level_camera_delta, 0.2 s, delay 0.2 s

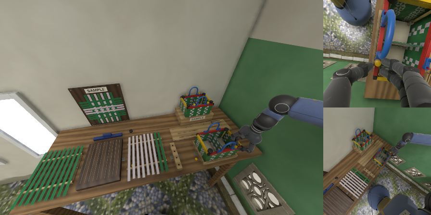R 501 655 383, -7 100 5, -30 -7 95, 18, tips 0 -21 177, 15 20 178, -15 18 177. Base. Camera 828, 0 64 76, 100 1 0

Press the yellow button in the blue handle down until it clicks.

R491478512495501493501t500500500i500500500m500501501 B500500500
